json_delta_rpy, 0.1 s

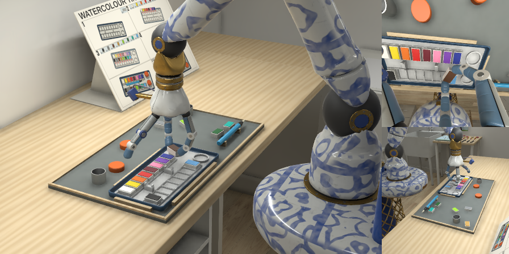R 444 41 67, 0 -1 -100, -44 -90 0, 92, tips 0 -112 126, 21 11 146, -23 12 147. Base. Camera -178 1164 716, 41 -81 -42, -89 -45 0

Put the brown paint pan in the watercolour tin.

{"arm": {"position": {"x": -8.0, "y": 23.1, "z": -1.1}, "rotation": {"roll": 0.2, "pitch": -0.2, "yaw": 5.0}, "grip": 0.54}}
